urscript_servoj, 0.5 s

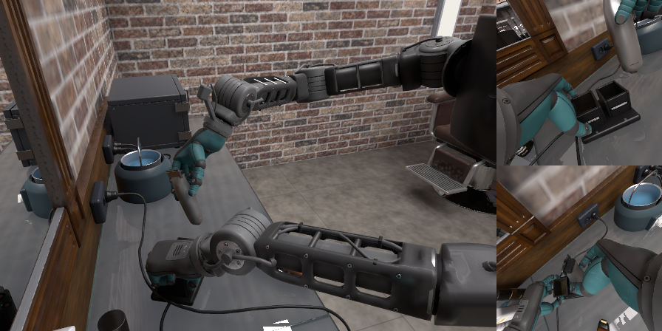R joints 70 39 -67 87 -120 63 -66, 694 -123 163, 23 75 -63, 65 -60 -47, 15, tips 16 27 124, 17 68 125, 6 44 63, -10 43 56. L joints 70 14 -79 55 64 -31 23, 740 -16 45, 14 -29 -95, -89 39 -25, 35, tips 16 -11 124, 16 -79 125, 6 -45 63, -10 -43 56. Torso joints 364. Base. Camera 705 449 509, -21 -86 -46, -97 24 -1
servoj([1.2292, 0.6804, -1.1737, 1.5181, -2.1015, 1.1051, -1.1573]) # right
rq_move(216) # right
set_thumb([0.016, 0.027, 0.124]) # right
set_index([0.017, 0.068, 0.125]) # right
set_middle([0.006, 0.044, 0.063]) # right
set_ring([-0.010, 0.043, 0.056]) # right
servoj([1.2187, 0.2473, -1.3850, 0.9671, 1.1158, -0.5441, 0.4073]) # left
rq_move(161) # left
set_thumb([0.016, -0.011, 0.124]) # left
set_index([0.016, -0.079, 0.125]) # left
set_middle([0.006, -0.045, 0.063]) # left
set_ring([-0.010, -0.043, 0.056]) # left
set_torso([0.364])
set_base([0.000, 0.000, 0.0000])

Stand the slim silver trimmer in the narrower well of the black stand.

servoj([1.2005, 0.6387, -1.2093, 1.4630, -2.1619, 0.8177, -1.4802]) # right
rq_move(255) # right
set_thumb([0.019, 0.053, 0.115]) # right
set_index([0.020, 0.041, 0.115]) # right
servoj([1.2144, 0.2490, -1.3861, 0.9700, 1.1052, -0.5355, 0.4169]) # left
rq_move(201) # left
set_thumb([0.019, -0.041, 0.119]) # left
set_index([0.019, -0.049, 0.118]) # left
